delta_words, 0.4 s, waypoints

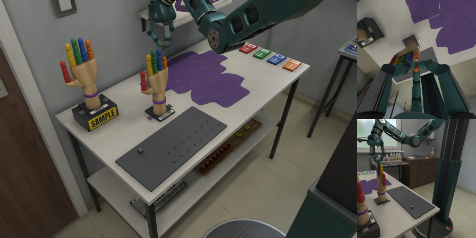R -59 480 971, 0 100 0, 99 0 -15, 10, tips 0 -13 152, 11 6 152, -13 7 152. Base. Camera 790, 0 66 75, 100 1 0

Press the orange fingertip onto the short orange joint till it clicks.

R left 1 down 32 open 9t500524485i468484475m531484476
